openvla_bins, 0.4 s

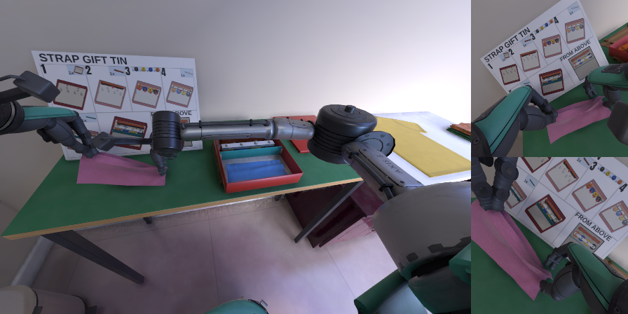R -223 29 473, -23 73 65, -38 -68 63, 30, tips 16 24 124, 23 69 125, 6 69 125, -10 40 66, -21 39 60. L -336 -13 360, 3 68 73, 23 70 -67, 0, tips 14 -43 125, 23 -47 125, 7 -55 127, -10 -43 56, -22 -42 52. Base. Head -22 30. Camera 397, 9 -72 -69

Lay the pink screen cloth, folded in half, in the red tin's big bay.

128 131 131 128 128 128 78 128 128 128 128 128 128 128 128 128 128 128 128 128 128 128 128 128 128 128 128 128 0 128 128 128 128 128 128 128 128 128 128 128 128 128 128 128 128 128 128 128 128
